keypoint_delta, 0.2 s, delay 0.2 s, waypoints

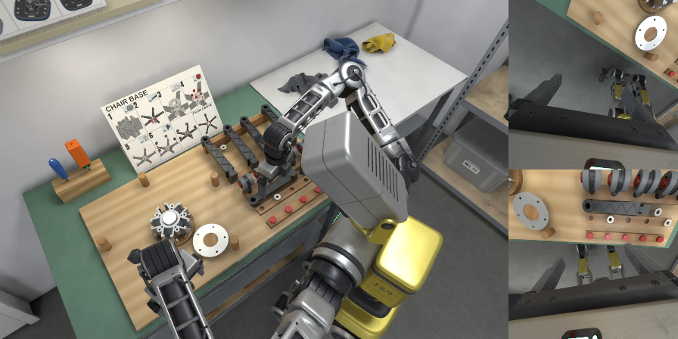R 56 867 574, 0 100 0, 61 0 79, 110. L -174 801 222, 0 100 0, 61 0 79, 110. Base. Camera 1124, 0 81 58, 100 1 0

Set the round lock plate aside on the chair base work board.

R500500500 L500500499500500500500500500 B500500359
